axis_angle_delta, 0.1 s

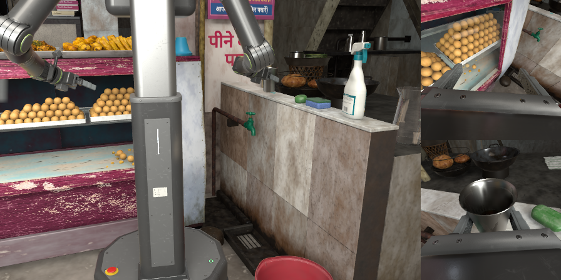R 372 -548 904, 47 -81 -35, -87 -50 0, 63. L 294 288 898, 68 -60 -42, -65 -76 4, 110. Camera -1312 28 1107, 95 -16 -27, -17 -99 0

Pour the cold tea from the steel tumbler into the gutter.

right position: -2.0 4.0 -1.0; rotation: -0.85 -0.50 0.18 0.1; gripper: 5.4
left position: 0.0 0.0 0.0; rotation: 0.61 -0.76 -0.23 0.1
